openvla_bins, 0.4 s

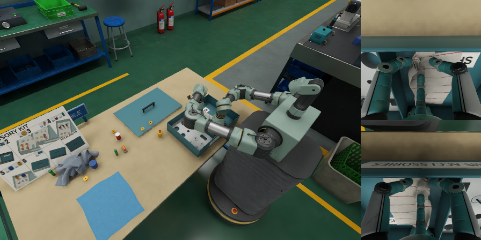R 246 69 1297, -5 64 77, -97 16 -20, 40, tips 0 -28 146, 24 14 147, -25 14 147. L 118 -38 1377, -4 65 76, 28 -72 63, 40, tips 0 28 147, 24 -14 147, -25 -14 146. Base. Camera 1062, 5 -64 -77

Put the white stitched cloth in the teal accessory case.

130 118 117 128 128 128 72 128 128 128 128 128 128 128 128 128 129 117 117 128 128 128 72 128 128 128 128 128 128 128 128 128 128 128 128
